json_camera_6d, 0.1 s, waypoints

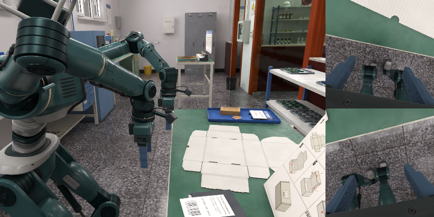R -51 145 761, 3 94 34, -7 34 -94, 82. L 27 64 1064, 2 97 26, -7 26 -96, 82. Base. Camera 478, -2 -96 -30
{"right": {"position": [-0.051, 0.145, 0.761], "rotation": [0.997, -0.002, -0.074, -0.069, 0.337, -0.939], "gripper": 0.082}, "left": {"position": [0.027, 0.064, 1.064], "rotation": [0.998, 0.002, -0.067, -0.065, 0.260, -0.963], "gripper": 0.082}, "base": [0.000, 0.000, 0.000]}

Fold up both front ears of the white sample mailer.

{"right": {"position": [-0.050, 0.145, 0.761], "rotation": [0.997, 0.000, -0.074, -0.070, 0.337, -0.939], "gripper": 0.082}, "left": {"position": [0.027, 0.064, 1.064], "rotation": [0.998, 0.003, -0.061, -0.059, 0.264, -0.963], "gripper": 0.082}, "base": [0.010, 0.017, -0.013]}
